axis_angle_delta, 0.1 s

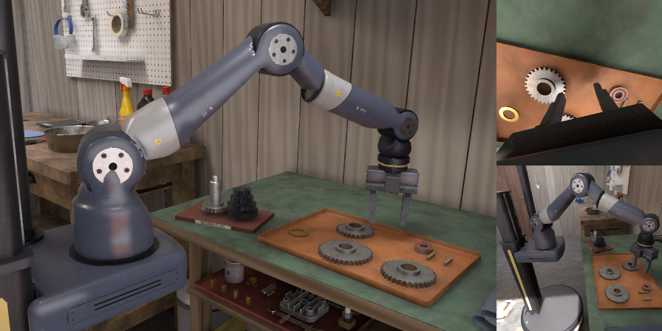R 608 -274 53, 0 0 -100, 51 -86 0, 56. Base. Camera -332 -749 422, 69 68 -24, 71 -71 2

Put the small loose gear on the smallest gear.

position: 0.0 0.0 0.0
base: 0.0 0.0 0.0
